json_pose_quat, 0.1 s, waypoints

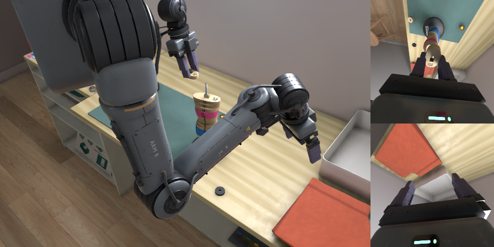R 469 -215 287, 34 0 -94, 0 100 0, 94. L 313 187 342, 13 -24 -96, 89 45 0, 33. Base. Camera -22 -716 948, 24 72 -65, 93 -37 -7
{"right": {"position": [0.469, -0.215, 0.287], "rotation": [0.174, 0.001, 0.985, -0.001], "gripper": 0.094}, "left": {"position": [0.313, 0.187, 0.342], "rotation": [0.119, 0.518, 0.844, -0.071], "gripper": 0.033}, "base": [0.000, 0.000, 0.000]}

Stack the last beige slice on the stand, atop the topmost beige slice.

{"right": {"position": [0.469, -0.215, 0.286]}, "left": {"position": [0.334, 0.152, 0.345], "rotation": [0.125, 0.433, 0.891, -0.060], "gripper": 0.000}, "base": [0.000, -0.001, -0.001]}
